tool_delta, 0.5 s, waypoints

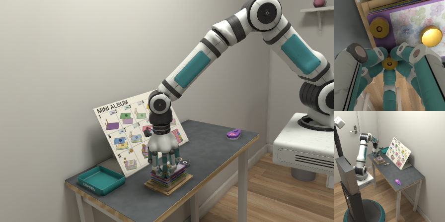R -39 467 817, 0 100 -1, 95 0 -30, 19, tips 0 -17 147, 16 -6 147, 10 14 148, -10 14 147, -16 -5 147. Base. Camera 1339, -2 29 96, 100 7 0

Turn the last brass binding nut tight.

R500501500500500604482t500512494i484506491m490487491r510486490l515505491 B500500500
